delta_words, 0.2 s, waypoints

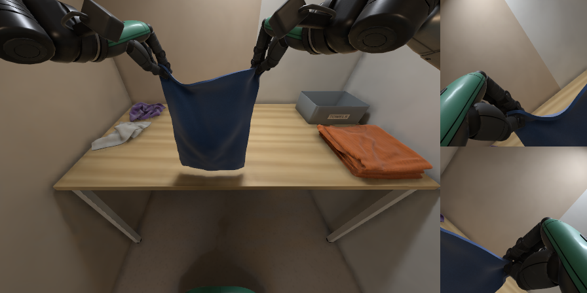R 88 88 374, -20 82 54, -28 -58 77, 0, tips 16 43 123, 23 52 126, 5 47 125, -13 47 122, -28 49 109. L -133 97 377, 26 81 53, -23 58 -78, 0, tips 17 -42 125, 23 -53 127, 6 -50 126, -13 -47 122, -28 -49 110. Base. Head 0 34. Camera 506, 0 66 75, 100 0 0

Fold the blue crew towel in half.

R right 1 down 9 near 12 tipaway 0t506538476i495473486m500489494l500501500 L down 12 near 12 tipnear 1 tipright 1t504457473i495529485m500513492r500500500l500499500 B500500500 E500500
